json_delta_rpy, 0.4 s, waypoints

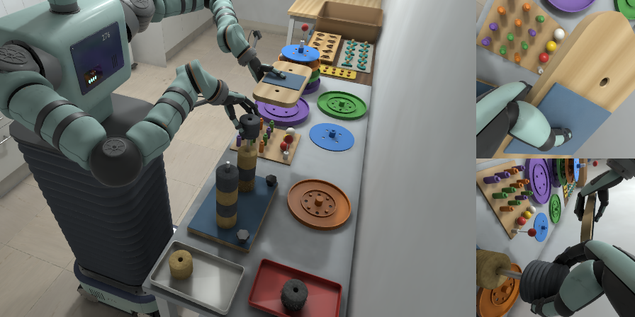R 485 48 263, 62 -16 -77, 26 97 0, 48, tips 13 8 105, 18 69 105, 4 69 105. L 525 259 295, 99 -16 0, 0 0 100, 15, tips 12 -26 104, 18 -53 106, 4 -53 105. Base. Camera 672 -655 787, -21 71 -67, 95 32 4

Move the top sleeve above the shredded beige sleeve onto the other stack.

{"right": {"position": {"x": -2.2, "y": -34.0, "z": 42.7}, "rotation": {"roll": 0.0, "pitch": -0.2, "yaw": 0.5}, "grip": 0.41, "thumb": {"thumb_x": 0.8, "thumb_y": 16.8, "thumb_z": -1.9}, "index": {"index_x": -0.3, "index_y": -12.9, "index_z": -1.2}, "middle": {"middle_x": 0.0, "middle_y": -6.3, "middle_z": -1.0}}, "left": {"position": {"x": -0.1, "y": -0.5, "z": 0.4}, "rotation": {"roll": 0.3, "pitch": 0.0, "yaw": -0.3}, "grip": 0.01, "thumb": {"thumb_x": 1.1, "thumb_y": -13.6, "thumb_z": -4.0}, "index": {"index_x": -0.7, "index_y": 10.9, "index_z": -3.6}, "middle": {"middle_x": 0.2, "middle_y": 7.3, "middle_z": -3.0}}, "base": {"forward": 0.3, "left": 0.2, "turn_left": 0.0}}
